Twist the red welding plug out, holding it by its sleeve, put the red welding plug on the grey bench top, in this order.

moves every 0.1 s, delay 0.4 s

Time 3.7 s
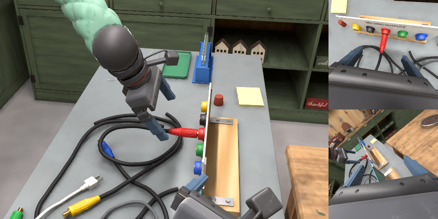C534 R525602342540538584583525450110e390544249 L501625429548586518486527405110e402551519

L504520506503495516460
L502521507502495516474
L501520507502496515500
L500514505502497511500
L499507502501498506500
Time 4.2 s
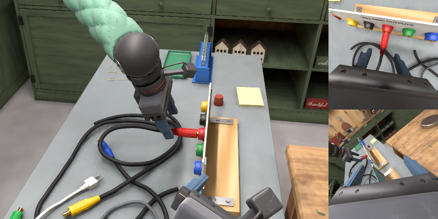C534 R526602342539538584583525450110e391544249 L504634431527593524486528405042e408558513

L498502502
L498500501500500501500
hold
hold
L499498500500500500464
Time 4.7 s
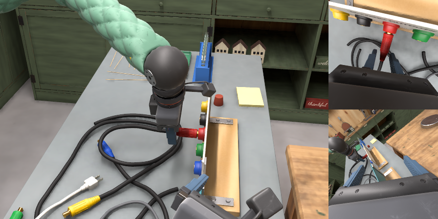C534 R525602342540538584583525450110e390544249 L505641433509596527486528405036e413564509

hold
hold
hold
hold
hold
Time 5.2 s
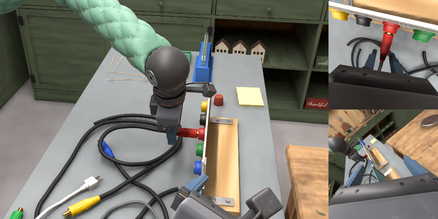C534 R525602342540538584583525450110e390544249 L505642433508596526486527405036e413564509

L499499500
L502499500500500499500
L506499500
L510500500
L513500499
L513500499
hold
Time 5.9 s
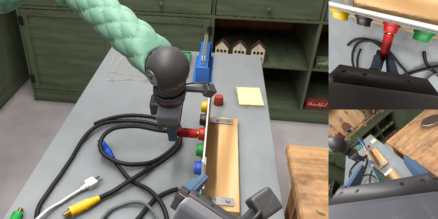C534 R525602342540538584583525450110e390544249 L505641434508596527486528405016e413565508

L511499500500500497500
R500500500
hold
L515500499497501497500
L519500498493501497500
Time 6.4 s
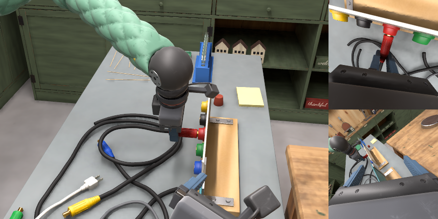C534 R525602342540538584583525450110e392545249 L505641433506596527486528405017e415566506

L500500500500500500500
hold
hold
R495495500 L502500499499500499500
hold
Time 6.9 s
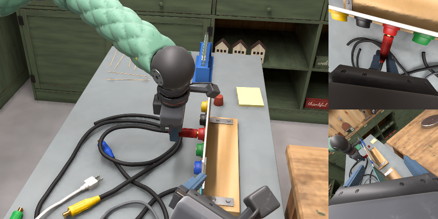C534 R525601342540538584583525450110e392545249 L505641433504597525486525404017e415567506

R498498501 L502500499499501499511
hold
R499498500
L502499500499500499500
hold
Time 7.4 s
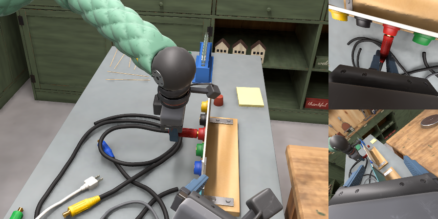C534 R525602342540538584583525450110e391544249 L505641433503596527486528405017e415566506

L496497502499501498500
R497497501 L495498501499501495500
R498498500 L496499501499501496500
hold
hold
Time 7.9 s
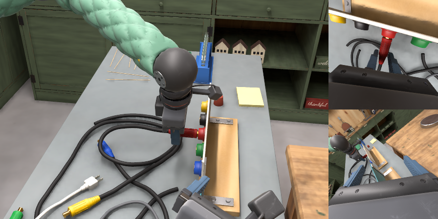C534 R526602342539538584583525450110e390544249 L506642433504596526486527405028e414566507

L499499499500500499500
L498498500
L498498501500500500472
hold
hold
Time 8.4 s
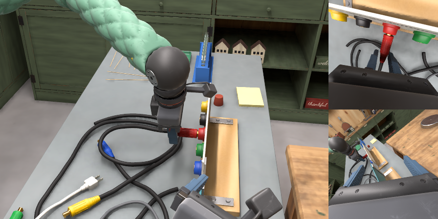C534 R525602342540538584583525450110e390544249 L505642433509596525486526405028e413565509

hold
hold
L502498500501500500500
L507497499
L512497499499500500500
